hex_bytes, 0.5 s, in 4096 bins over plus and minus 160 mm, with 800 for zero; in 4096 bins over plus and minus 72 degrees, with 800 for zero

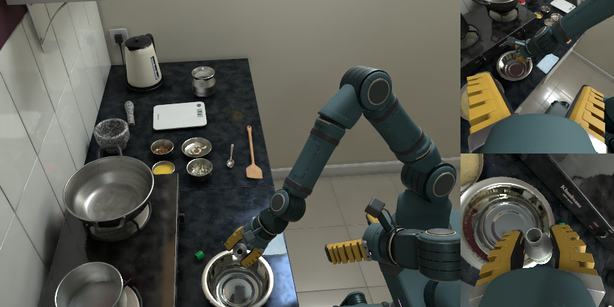R 6 931 637, -62 77 -15, -69 -43 58, 35. L 226 684 505, -53 58 63, 78 3 62, 87. Camera 1073, -1 67 74, 100 2 0

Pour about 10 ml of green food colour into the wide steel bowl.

8007888807476946B6A8A7FF7FF7FF800800800004
